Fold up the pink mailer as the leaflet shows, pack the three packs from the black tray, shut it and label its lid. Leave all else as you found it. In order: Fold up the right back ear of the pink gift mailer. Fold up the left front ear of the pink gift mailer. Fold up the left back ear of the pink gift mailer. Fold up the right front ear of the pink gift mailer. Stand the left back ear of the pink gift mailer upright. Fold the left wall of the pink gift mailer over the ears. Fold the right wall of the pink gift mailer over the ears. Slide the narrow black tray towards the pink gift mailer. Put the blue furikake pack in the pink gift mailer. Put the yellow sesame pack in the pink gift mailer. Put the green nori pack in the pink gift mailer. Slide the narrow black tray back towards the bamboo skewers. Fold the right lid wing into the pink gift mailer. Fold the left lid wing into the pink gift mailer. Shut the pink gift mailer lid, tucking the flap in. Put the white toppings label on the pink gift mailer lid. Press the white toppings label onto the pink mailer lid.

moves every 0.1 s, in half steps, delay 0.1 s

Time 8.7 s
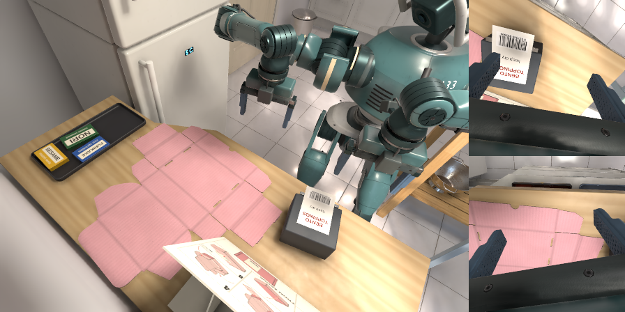C551 R526620383500600500593500463110e499588450 L576616332500600500593500463110e651565324

hold
R500496500 L500496500
R500486500e500486500 L500486500e500486500
R500474500e500474500 L500474500e500472500
R500464500e500464500 L500464500e500462500
R500454500e500456500 L500454500e500458500
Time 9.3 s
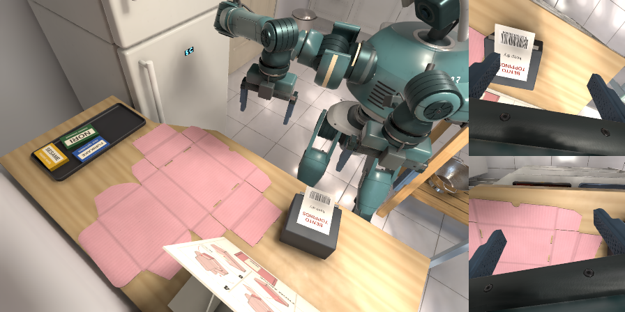C551 R526615383499600500593500463110e499585450 L576611332500600500593500463110e651562324

R500446500e502450499 L500446500e499454503
R500456500e500458500 L500456500e500460500
R500460500e500460500 L500460500e500460500
R500460500e500460500 L500460500e500458500
R500458500e500458500 L500458500e500458500
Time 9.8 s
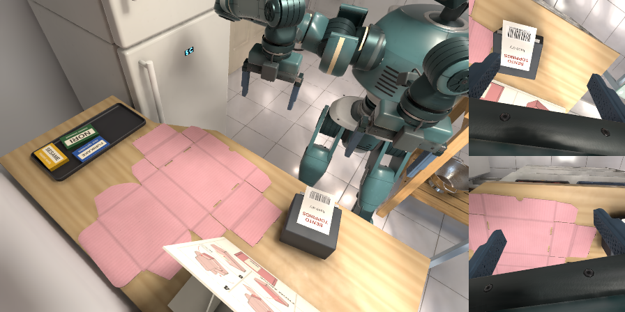C551 R526603383500600500593500463110e500573449 L576598332500600500593500463110e651550325

R500460500e500458500 L500460500e500458500
R500460500e500460500 L500462500e500460500
R500462500e500462500 L500462500e500462500
R500462500e500462500 L500460500e500462500
R500462500e500462500 L500462500e500462500
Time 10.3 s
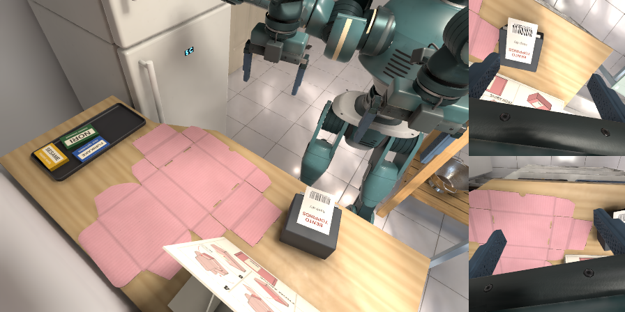C551 R526591383500600500593500463110e500562449 L576587332500600500593500463110e651539325

R500464500e500462500 L500464500e500462500
R500464500e500462500 L500464500e500462500
R500470500e498466501 L500470500e501464497
R500482500e498476501 L500482500e501474497
hold
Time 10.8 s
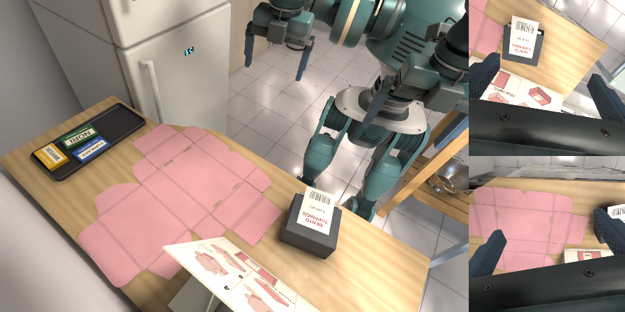C551 R526582383499600500593500463110e499551450 L576578332499600500593500463110e651528324

hold
hold
hold
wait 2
R502500499499502498500
R506502494500504496500
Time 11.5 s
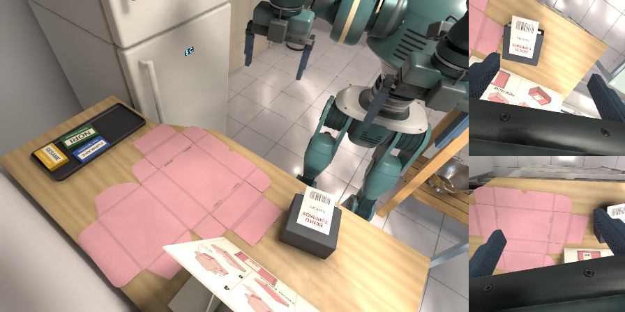C551 R526582383499600500593500463110e499550450 L576578332500600500593500463110e651527324

R512502488498508492500
R518504483495510487500
R524504477494514482500
R528504472494520478500
R534502466495524475500
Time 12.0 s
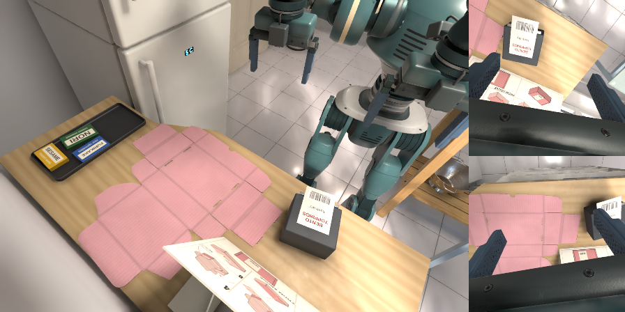C551 R529583379509600496589490456110e499550449 L576578332500600500593500463110e651527324

R538500462494526471500e496506489
R541498455494532466500
R542496450496536461500
R544490444498540457500
R543486440502546452500e495508484
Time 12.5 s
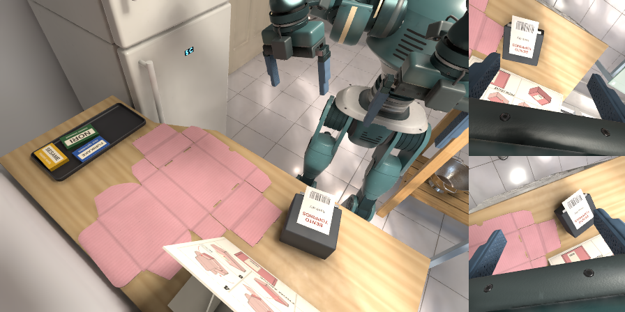C551 R540583368536592486567464435110e499550446 L576578332500600500593500463110e651527324

R541482432504550447500e494514482
R534478427506554443500e495514484
R526472418510558438500e495510484
R514468413514562434500e496512481
R501468407518566429500e496514481
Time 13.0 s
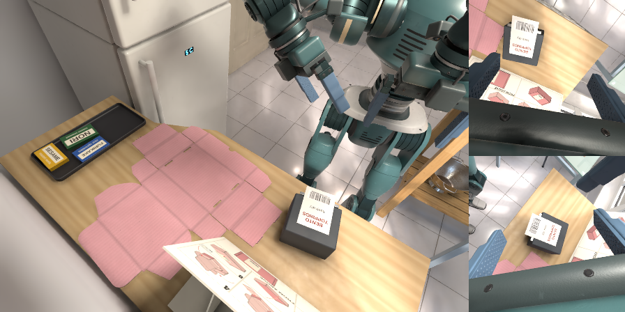C551 R551577349566567465505450414110e497552440 L576578332500600500593500463110e651527324

R483470403523566424500e495520480
R463476401525568420500e495526480
R444486401528570417500e496526481
R424496403530574413500e497528479
R406506407530574408500e497528483
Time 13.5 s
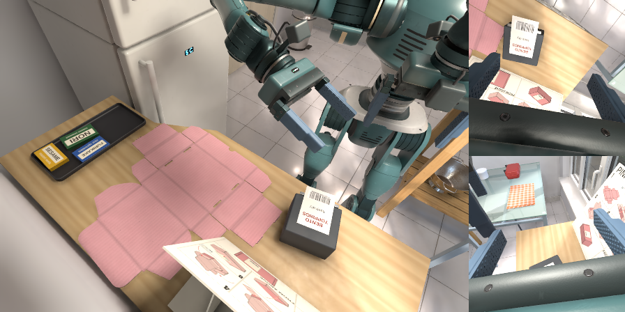C551 R544570322568527432430497429110e496557434 L576578332500600500593500463110e651527324

R395512416526574406500e498532480 Le500500500
R395512427520572407500
R398512441515568408500
R410514453513564411500
R421518465513562416500
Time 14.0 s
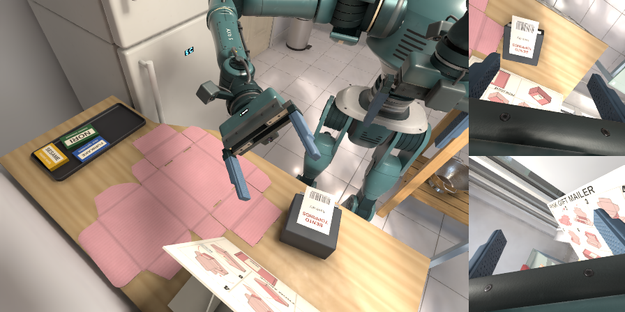C551 R517572300524505403437576488110e496566428 L576578332500600500593500463110e651527324

R440524477515556419500e504528472
R458536488519550422500e506534471
R478548499524546426500e506528471
R493556509526542426500e508528470
R506558518528538430500e509528472
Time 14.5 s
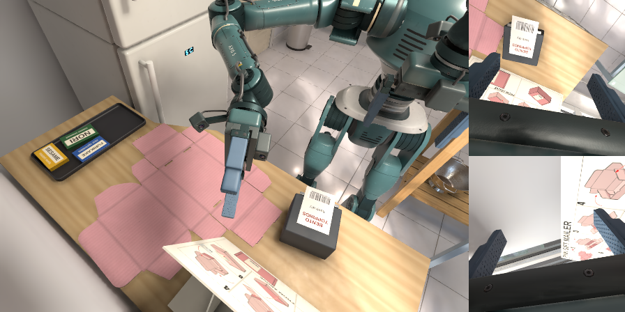C551 R503581294482523404512597521110e497574421 L576578332500600500593500463110e651527324

R514562524530534433500e511534475
R516556530531534438500e512534477
R512552537530536441500e511530480
R505546541529538446500e512530481
R495540542524542451500e513532483
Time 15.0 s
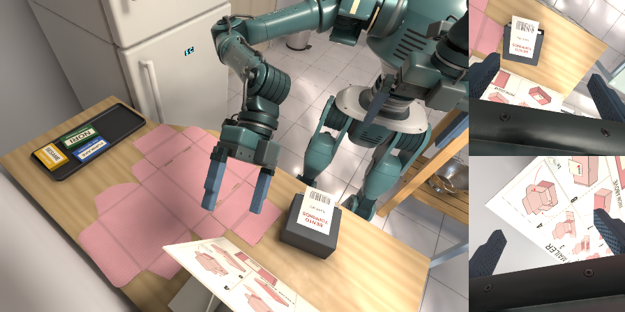C551 R506597301480561424574561530110e500582414 L576578332500600500593500463110e651527324

R486534543522546455500e513532487
R478532545521550457500e513530487
R474528546520552463500e513528490
R474528546517552467500e512526493
R474526543515548470500e511524496
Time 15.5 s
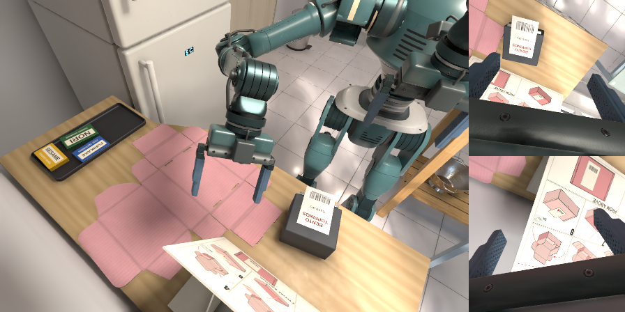C551 R501606313484584448598518499110e503591411 L576578332500600500593500463110e651527324

R475524540514544476500e511522496
R478520538514540480500e510518497
R484518532510534482500e508516498
R488516528510526485500e508514498
R492512521508520490500e506510499
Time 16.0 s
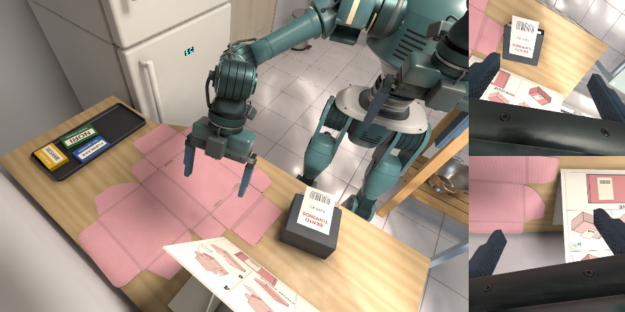C551 R495612324488593465592497461110e506596410 L576578332500600500593500463110e651527324

R495508515506514494500e504506500
R498504508502508496500
R499502503
hold
hold
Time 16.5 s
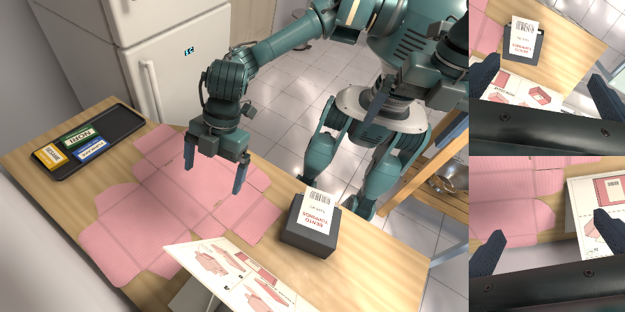C551 R494615327490595470587494451110e507598410 L576578332500600500593500463110e651527324

hold
L498502501501498502500
L494506506504496502500
L489512513509494504500
L483518519516490507500
L478522527519486509500
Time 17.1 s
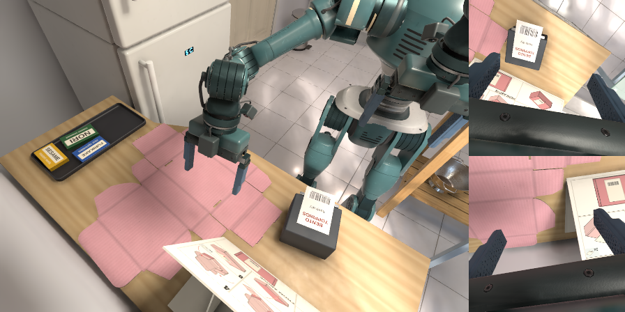C551 R494615327490595470587494451110e507598410 L574580334497600505594505467110e651528324

L473526532525480511500
L466530541530474512500
L458530548536470514500
L452528556539464514500
L447526559542460512500
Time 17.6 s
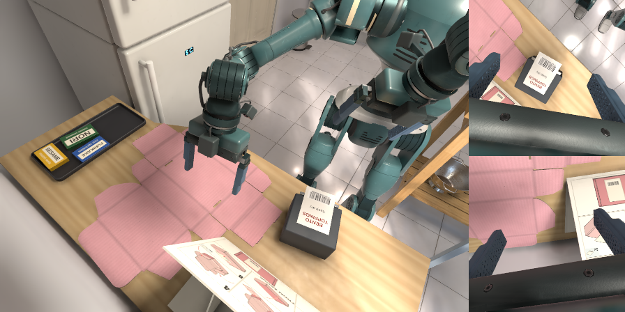C551 R494615327490595470587494451110e507598410 L565587345482594530598521494110e650538320

L444524563547456509500
L441518565552452506500
L439510566558448503500
L438504564564446499500
L437498563573444494500
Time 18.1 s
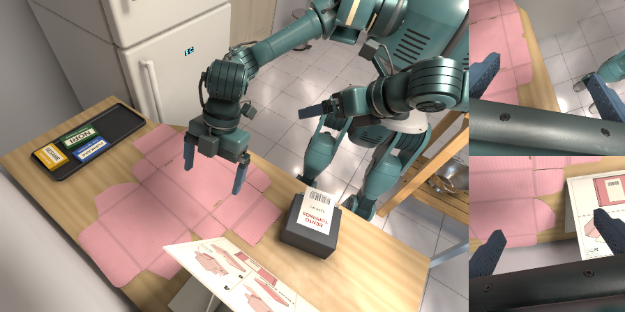C551 R494614327490595470587494451110e507598410 L549592363456570557587516547110e648553317

L437490555578444491500e492574502
L440484547585444487500e494580506
L442482536592444483500e494580510
L446480522597446480500e495576515
L449482512604448476500e495578519
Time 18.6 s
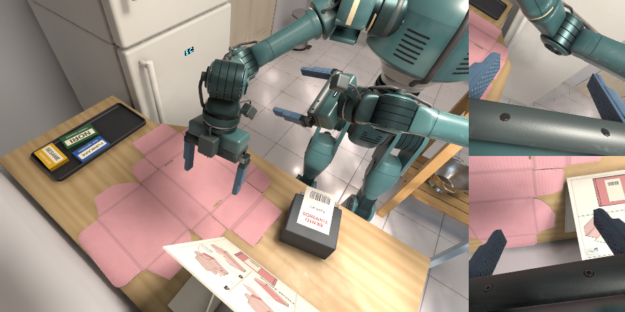C551 R494614327490595470587494451110e507598410 L533589375428526565549452573110e645572319

L454488497609450476500e495576524
L459496482615450474500e498580529
L467506468617452473500e501578534
L476516459620456476500e500570535
L480530447620454476500e499556533
